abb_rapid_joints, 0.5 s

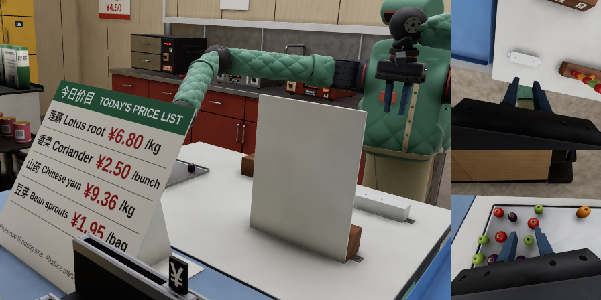R joints 100 54 -115 79 55 -87 -70, 913 -654 64, 13 -70 -71, -98 -18 0, 36. L joints 107 34 -90 102 -74 96 -121, 745 58 289, 0 0 -100, -16 -99 0, 28. Torso joints 611. Base. Camera 1923 207 476, -84 -46 -28, -49 87 5
T_ROB_R: MoveAbsJ [100.1,53.7,-115.0,78.8,55.3,-87.4,-70.2], vmax, fine, tool0;
T_ROB_R: g_MoveTo 35.7;
T_ROB_L: MoveAbsJ [107.4,33.6,-90.2,101.8,-74.4,95.8,-120.5], vmax, fine, tool0;
T_ROB_L: g_MoveTo 27.7;
Set_torso [610.9];
Set_base [0.0,0.0,0.0];

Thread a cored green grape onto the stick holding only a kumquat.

T_ROB_R: MoveAbsJ [97.4,53.1,-114.8,77.8,54.4,-85.7,-68.7], vmax, fine, tool0;
